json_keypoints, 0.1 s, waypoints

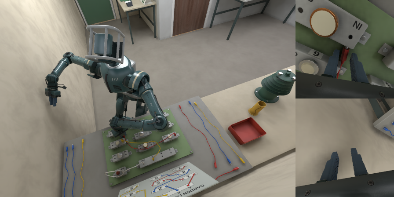R 449 -378 201, 63 7 -77, -11 99 0, 27. L 352 205 34, 2 3 -100, -90 43 0, 24. Base. Camera 538 630 1005, -48 -36 -80, -50 86 -9
{"right": {"points": [372.8, -385.9, 293.4, 451.2, -401.0, 200.8, 446.1, -354.3, 200.7]}, "left": {"points": [349.6, 201.6, 153.8, 331.6, 214.5, 33.9, 371.4, 195.7, 33.9]}, "base": [0.0, 0.0, 0.000]}

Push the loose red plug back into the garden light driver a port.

{"right": {"points": [372.8, -386.4, 293.1, 451.2, -401.3, 200.4, 445.9, -354.6, 200.3]}, "left": {"points": [349.0, 202.9, 146.3, 331.2, 214.9, 26.2, 370.9, 196.1, 26.4]}, "base": [-0.4, -0.4, 0.000]}
